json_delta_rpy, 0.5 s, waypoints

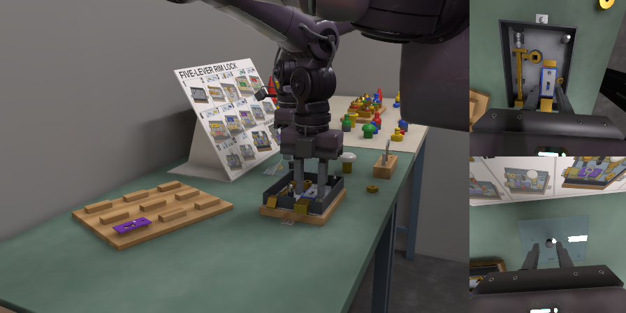R 538 -96 897, 0 0 -100, 38 -92 0, 34. L 321 78 900, 0 -1 -100, -93 -37 0, 33. Base. Camera -214 708 1208, 74 -61 -28, -64 -77 -2

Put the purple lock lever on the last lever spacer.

{"right": {"position": {"x": 0.0, "y": -0.3, "z": 0.0}}, "left": {"position": {"x": 11.9, "y": 27.0, "z": 37.4}, "rotation": {"roll": -0.1, "pitch": -0.3, "yaw": -1.7}, "grip": 0.25}, "base": {"forward": -0.1, "left": 0.0, "turn_left": 0.0}}
